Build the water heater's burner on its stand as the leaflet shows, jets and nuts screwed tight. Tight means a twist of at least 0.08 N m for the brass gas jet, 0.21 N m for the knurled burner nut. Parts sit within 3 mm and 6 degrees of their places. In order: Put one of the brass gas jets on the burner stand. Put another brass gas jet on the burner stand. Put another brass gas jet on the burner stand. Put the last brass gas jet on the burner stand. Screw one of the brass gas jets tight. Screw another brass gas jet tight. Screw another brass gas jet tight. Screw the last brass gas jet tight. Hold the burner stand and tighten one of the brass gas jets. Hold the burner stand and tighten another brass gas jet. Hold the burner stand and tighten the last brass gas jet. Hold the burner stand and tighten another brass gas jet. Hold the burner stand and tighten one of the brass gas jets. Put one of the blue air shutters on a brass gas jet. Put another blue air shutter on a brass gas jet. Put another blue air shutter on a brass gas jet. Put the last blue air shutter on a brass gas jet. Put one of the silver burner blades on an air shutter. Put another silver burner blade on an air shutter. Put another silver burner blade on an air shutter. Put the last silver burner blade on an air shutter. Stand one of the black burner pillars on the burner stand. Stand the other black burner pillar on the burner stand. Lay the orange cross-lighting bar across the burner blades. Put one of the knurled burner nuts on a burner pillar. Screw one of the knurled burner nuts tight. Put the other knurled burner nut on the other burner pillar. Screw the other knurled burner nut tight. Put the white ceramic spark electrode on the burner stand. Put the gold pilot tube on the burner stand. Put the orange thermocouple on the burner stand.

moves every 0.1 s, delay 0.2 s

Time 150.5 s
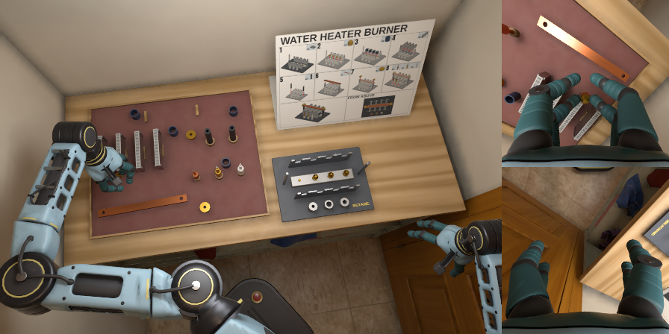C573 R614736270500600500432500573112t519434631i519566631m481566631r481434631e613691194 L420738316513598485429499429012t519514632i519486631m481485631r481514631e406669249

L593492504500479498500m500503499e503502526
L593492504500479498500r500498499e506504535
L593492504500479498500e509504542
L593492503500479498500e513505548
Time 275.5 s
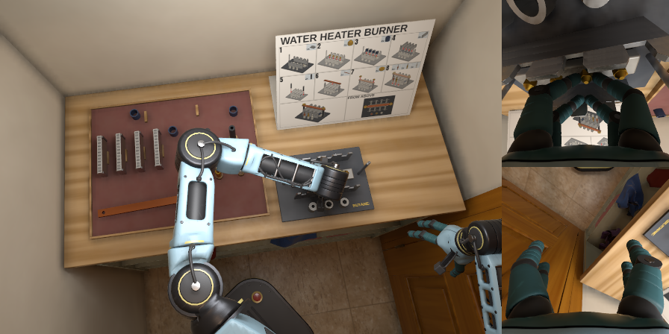C573 R615736270500600500431500573112t519434631i519566631m481566631r481434631e613692194 L546757326503592540400500507015t520518629i519486630m481490630r481508631e471689314

L499502499500500500500i500496501
L498497499500493500500t499502501
L497491499500486500500i500496501
L498485499501482500500
L498482499501483500500t500498500m500494500r500508500
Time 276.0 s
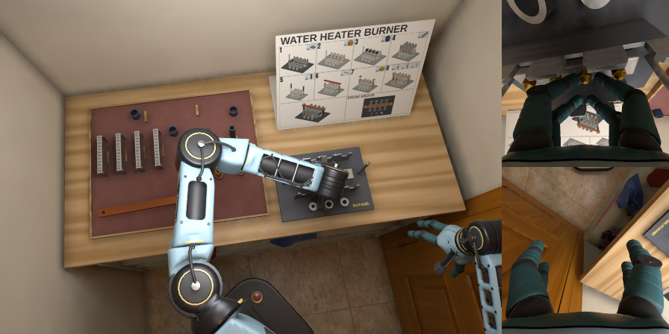C573 R615736270500600500431500573112t519434631i519566631m481566631r481434631e613692194 L545756326501592540400500501021t519520630i519483631m481489630r481510631e471689314

L498486499500488501500t500497500m500493500
Lr500507500
Lt500500501r500504500
L500500499
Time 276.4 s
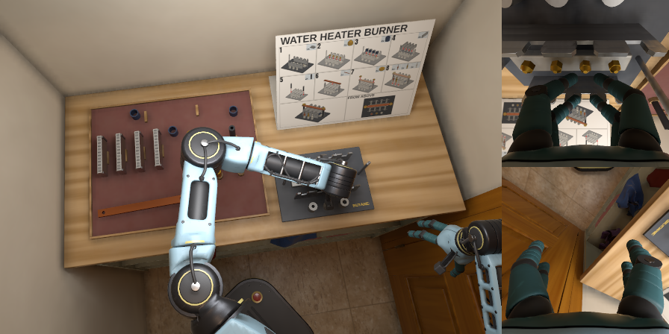C573 R615736270500600500432500573112t519434631i519566631m481566631r481434631e613692194 L545752326494592540401500486020t519518630i519482631m481484631r481516631e473688314

hold
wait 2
L488498498500500499500
L477497497
L469499496500499499500
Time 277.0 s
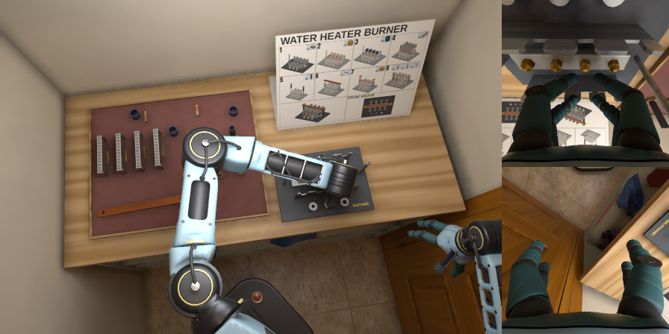C573 R615736270500600500432500573112t519434631i519566631m481566631r481434631e613692194 L545751326493592540401499485020t519519631i519482631m481482631r481518631e473688314

L471503496
L480505497
hold
hold
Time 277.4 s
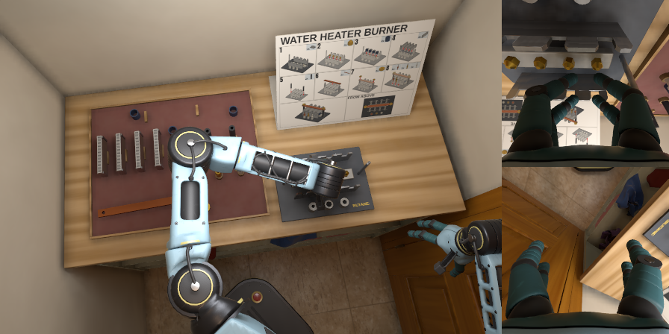C573 R614736270500600500431500573112t519434631i519566631m481566631r481434631e613692194 L536751325494592540401501485020t519519631i519482631m481482631r481518631e464687313

hold
L499500499
hold
L499504499499498500500
L498510499498495500500
L498516499496491499500
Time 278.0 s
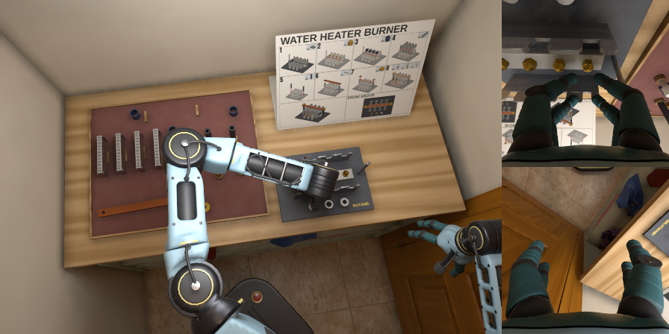C573 R615736270500600500431500573112t519434631i519566631m481566631r481434631e613692194 L535752325494592539401500485020t519519631i519482631m481482631r481518631e463687313

L497516500496485499500
L498514500496485499500
L498510499
L498507498m500499501
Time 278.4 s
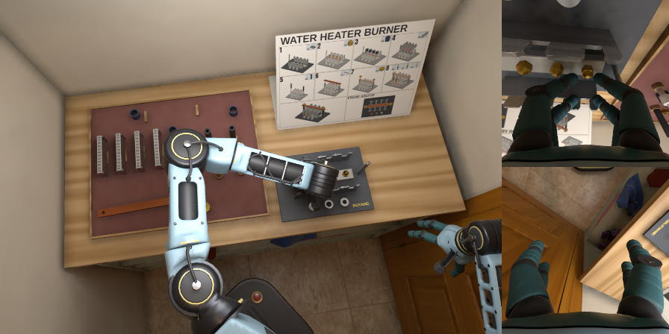C573 R615736270500600500432500573112t519434631i519566631m481566631r481434631e613692194 L534756325490593535404500474020t519519631i519482631m481482631r481518631e465689313

Lt499499500
Lt499500500i500504500m500502501r500496500
Lm500503501r500496500
Lm500504500r500496500
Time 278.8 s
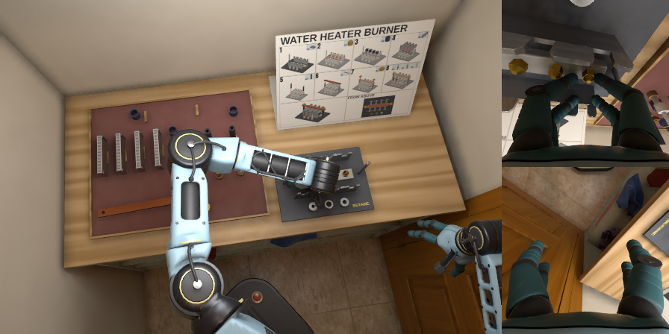C573 R615736270500600500432500573112t519434631i519566631m481566631r481434631e613692194 L534757325488594532405499468021t519519631i519482631m481483630r481516631e466690313

Li500504500m500505500r500496500
Li500504500m500505500r500496500
Lt501500500i500504500m500505500r500496500
Li500504500m500505500r500496500
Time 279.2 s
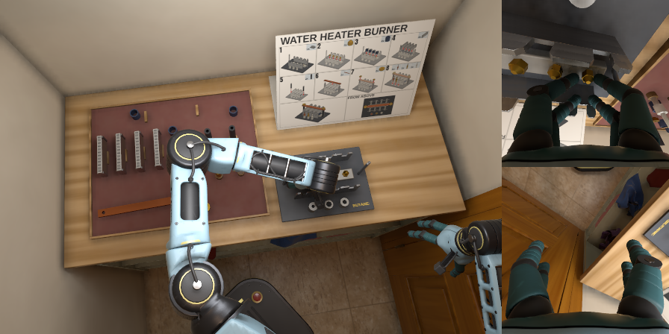C573 R615736270500600500431500573112t519434631i519566631m481566631r481434631e613692194 L534757325489594532405500468018t518519631i519484631m481487631r481511631e465690313

Li500504500m500505500r500496500
Li500504500m500505500r500496500
Lt500490496i500515493m500515492r500486492
Lt500479490i500530482m500529479r500471480
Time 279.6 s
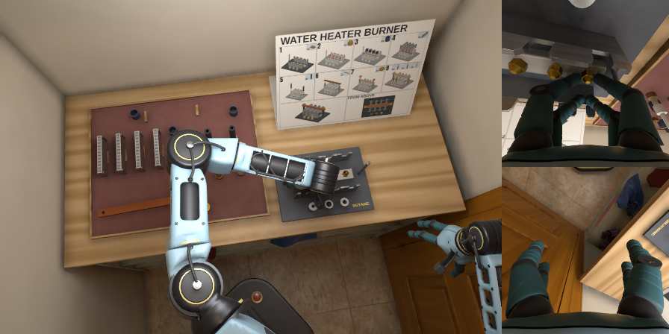C573 R615736270500600500431500573112t519434631i519566631m481566631r481434631e613692194 L534757325489594533405500467014t518518631i519488631m481493631r481507631e465690313

L499503500t500471484i500538470m500538467r500462467
Lt500473485i500537471
L500502499502505500500r500463469
L500502499503510501500i500537472
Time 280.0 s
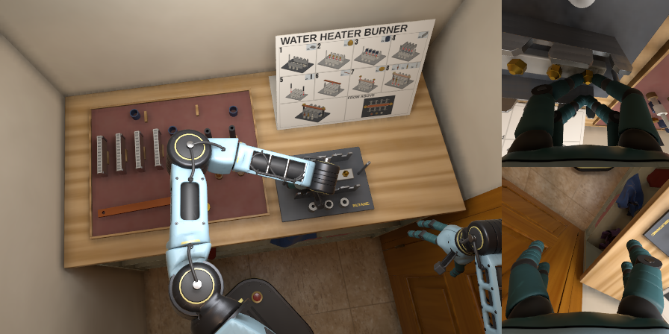C573 R615736270500600500431500573112t519434631i519566631m481566631r481434631e613692194 L534758325489594533405500467008t518515629i519491629m481495630r481505630e465690313

L501502499504514501500
L501502498504515501500
L501502498504516501500
L501502498504516501500e495496500
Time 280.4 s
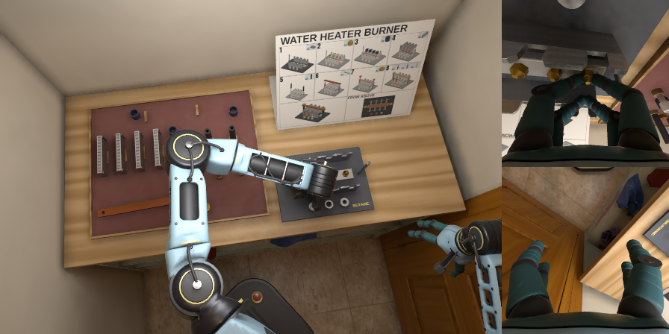C573 R615736270500600500431500573112t519434631i519566631m481566631r481434631e613692194 L534757325492593537402501479008t519515629i519491629m481495630r481505630e464690313

L501502498504516501500
L501502498504515501500t500480490i500530480m500530478r500470478
L501502498503512501500t500493497i500511495m500511494r500489494
Lt500501500i500499500m500499500r500501500
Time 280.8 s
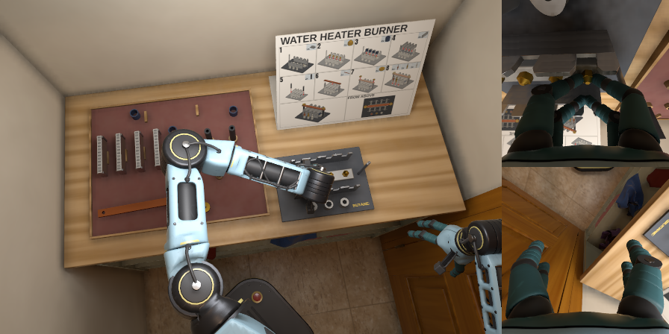C573 R615736270500600500431500573112t519434631i519566631m481566631r481434631e613692194 L535757324498591542400500495008t519515629i519490629m481495630r481505630e462689313

Lt500503500i500497500m500497500r500503500
Li500497500
hold
L499502501499500499500
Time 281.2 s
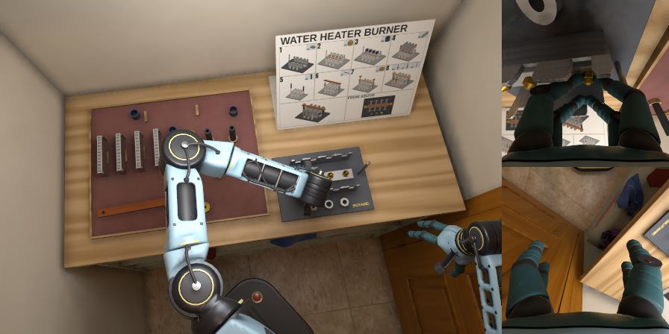C573 R615736270500600500432500573112t519434631i519566631m481566631r481434631e613692194 L535757324500590543400500501013t519518629i519489629m481492630r481508630e462689313

L498497501498495499500i500497501
L497491501497490499500t499502501
L497485502497487500500
L498482501497487500500i500499500
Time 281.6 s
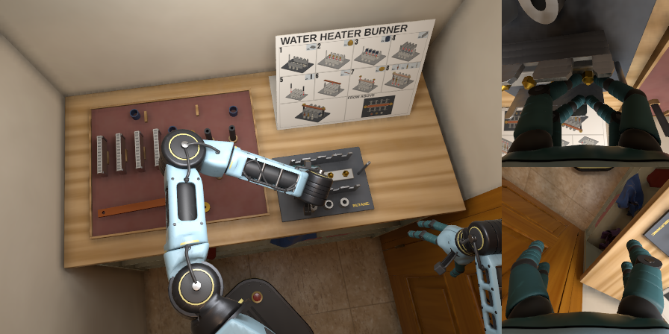C573 R615736270500600500432500573112t519434631i519566631m481566631r481434631e613692194 L535757324499591542400500498015t519518629i519487629m481492630r481508630e462689313

L499486500498491500500i500501500
Lt500499500i500498500m500491500r500509500
Lt500497501i500497501m500491501r500509501
Lt500498501i500496501m500492501r500508501
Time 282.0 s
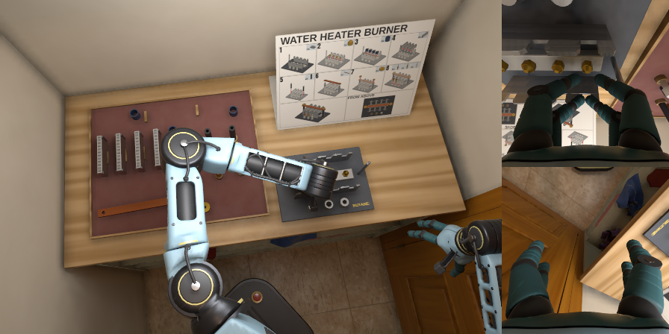C573 R615736270500600500431500573112t519434631i519566631m481566631r481434631e613692194 L534752325494592538401500485017t518520630i519486630m481492630r481508630e463687313

Li500497501r500505501
Lt500501500m500497500
L500504499500498500500
L500511499499495499500t500501500m500499500
L499516500498491499500i500499500
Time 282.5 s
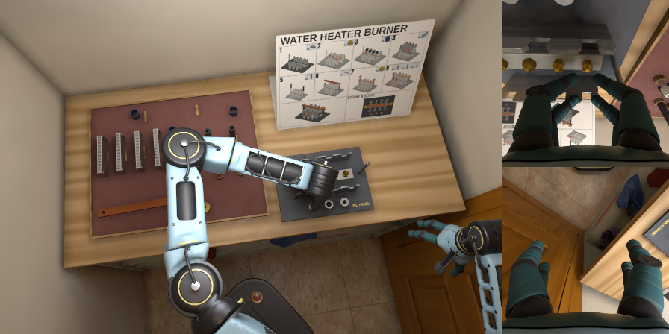C573 R615736270500600500432500573112t519434631i519566631m481566631r481434631e613692194 L534752325494592538401500484019t518518631i519483631m481482631r481518631e463687313

L498517500497486499500
L498514500497485499500
L498510499
L498507499
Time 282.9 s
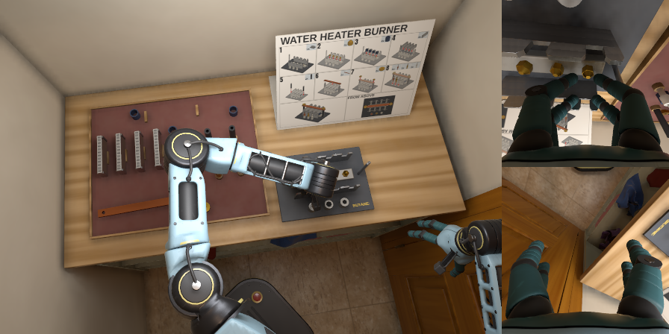C573 R615736270500600500432500573112t519434631i519566631m481566631r481434631e613692194 L534755325491593536403500476020t518519631i519482631m481482631r481518631e465689313

hold
Lt501500500i500504500m500503500r500496500
hold
Lm500504500r500496500
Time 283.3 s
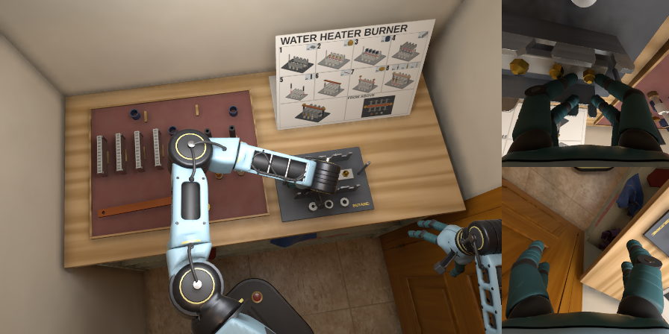C573 R615736270500600500432500573112t519434631i519566631m481566631r481434631e613692194 L534757325489594533405500468022t518520631i519482631m481483630r481516631e466690313

Li500504500m500504500r500496500
Li500504500r500496500
Lm500504500r500496500
Li500504500r500496500
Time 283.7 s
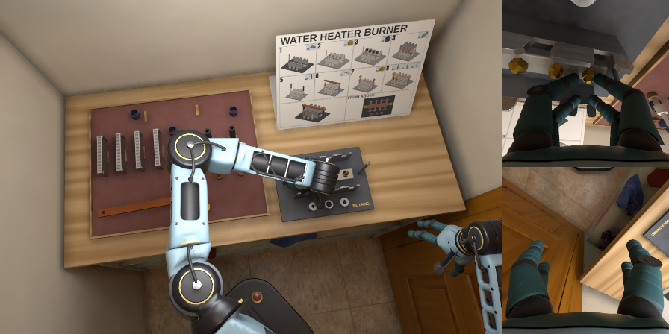C573 R614736270500600500431500573112t519434631i519566631m481566631r481434631e613692194 L534757325489594533405500467018t519519631i519485631m481487631r481511631e466690313

Lm500504500r500496500
Li500504500r500496500
Li500499500m500504500
hold
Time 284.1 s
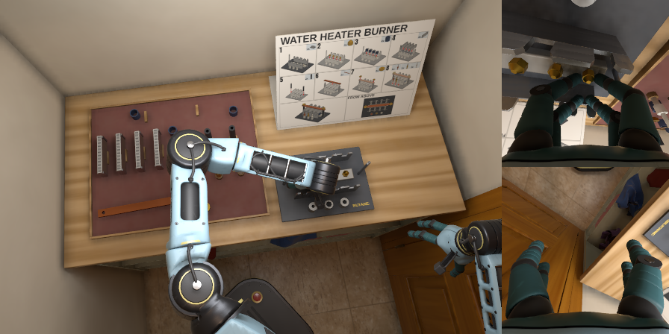C573 R615736270500600500431500573112t519434631i519566631m481566631r481434631e613692194 L534757325489594533405500467015t519519630i519488631m481490631r481507631e466690313

Lm500504501r500498500
L499503499500500500500t500491497i500515493m500515492r500484491
Lt500480491i500530482m500530479r500469478
L500503499500501500500t500472485i500539470m500538466r500460465
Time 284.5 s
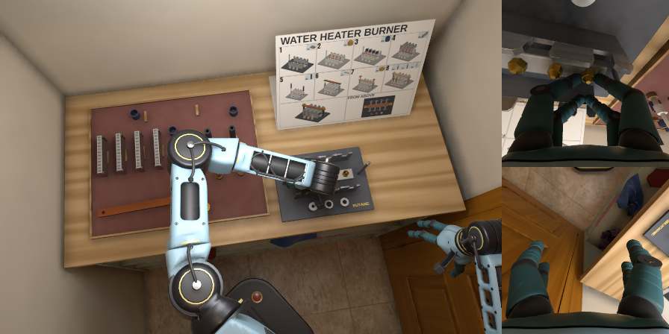C573 R614736270500600500431500573112t519434631i519566631m481566631r481434631e613692194 L534757325489594533405500467012t518518630i519489630m481494631r481505631e466690313

L500502499502505500500i500538471m500537468
L501502499503510501500i500537472
L501502498504513501500
L501502498504515501500
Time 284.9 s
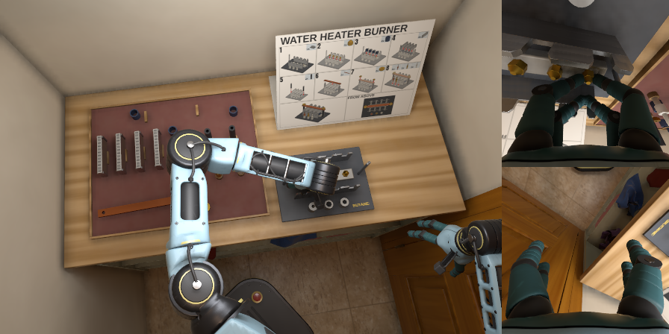C573 R614736270500600500431500573112t519434631i519566631m481566631r481434631e613692194 L534758325490593534404500471008t518516629i519492629m481495630r481504630e465690313

L501502498504515500500
L501502498504516500500
L501502498504516501500
L501502498504516501500t500480491i500530480m500530478r500468477
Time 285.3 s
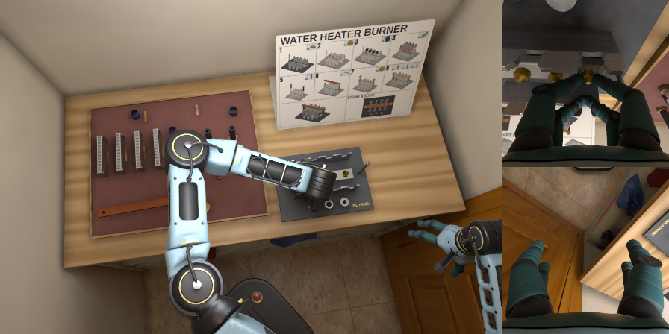C573 R614736270500600500431500573112t519434631i519566631m481566631r481434631e613692194 L535757325495592540401501487008t519516629i519491629m481495630r481504630e463690313

L501502498t500493498i500511495m500511494r500488494
L500502498501507500500t500501500i500499500m500499500r500501500
L500503499t499503500i500497500m500497500r500503500e500497500
hold
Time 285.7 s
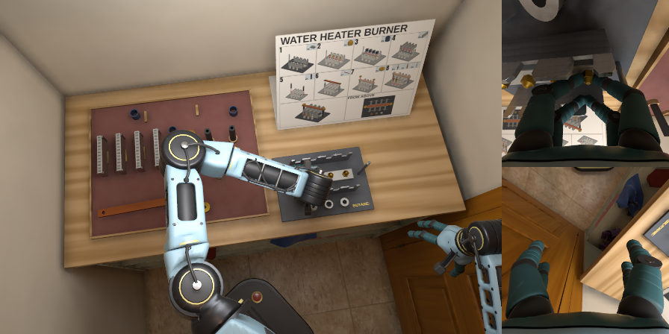C573 R615736270500600500432500573112t519434631i519566631m481566631r481434631e613692194 L535757324500590543400500500010t519517629i519490630m481493630r481505631e462689313

hold
L499502501500500500500t500501500
L498497501499495500500i500498501
L498491502498490500500i500497501
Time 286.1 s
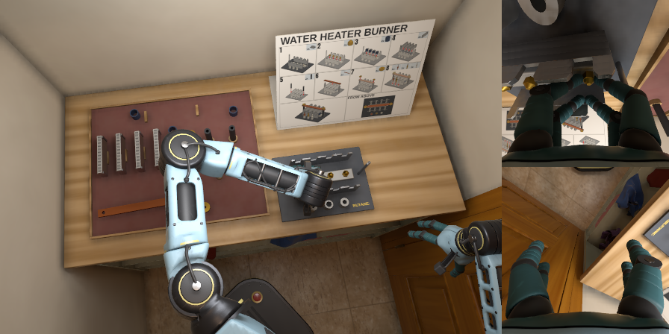C573 R615736270500600500432500573112t519434631i519566631m481566631r481434631e613692194 L535757324501590543400500501013t519519629i519489629m481491630r481507631e462689313

L498485502497487500500
L498482500497487500500t500501500i500499500
L498486499
L499492499499495500500t500500501i500497500m500491500r500510500
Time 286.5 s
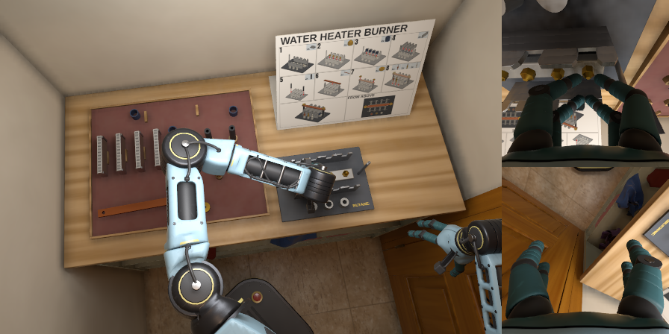C573 R615736270500600500431500573112t519434631i519566631m481566631r481434631e613692194 L535754325496591540400500490016t519519629i519487630m481491630r481507631e463688313

Lt500497501i500496501r500511500
Lt500498501i500496501
Lt500499501i500497501m500496500
Lm500498501
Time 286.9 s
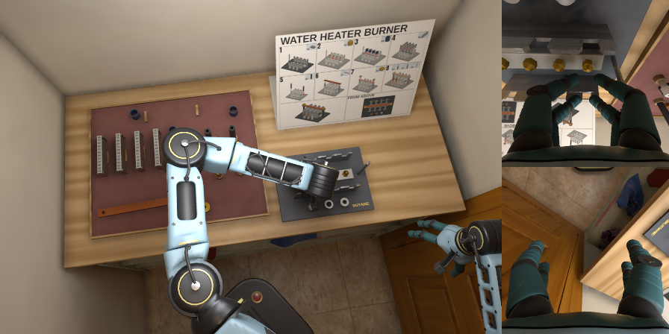C573 R615736270500600500431500573112t519434631i519566631m481566631r481434631e613692194 L535751325494592539401500484018t519518630i519484630m481484630r481517631e464687313

L499505499499499500500
L498512499499496499500
L498516500497491499500i500499500
L497517500497486499500
L498514500496485499500
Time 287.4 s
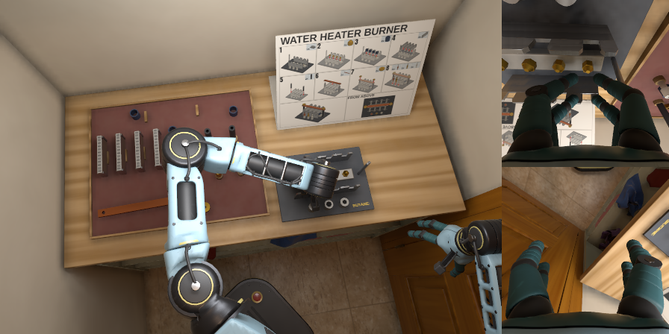C573 R615736270500600500432500573112t519434631i519566631m481566631r481434631e613692194 L534753325493592538402500482020t519518631i519482631m481482631r481518631e464688313

L498511499
Lm500499500
L498505499t500499500
Lt500501501i500504501m500504501r500497501
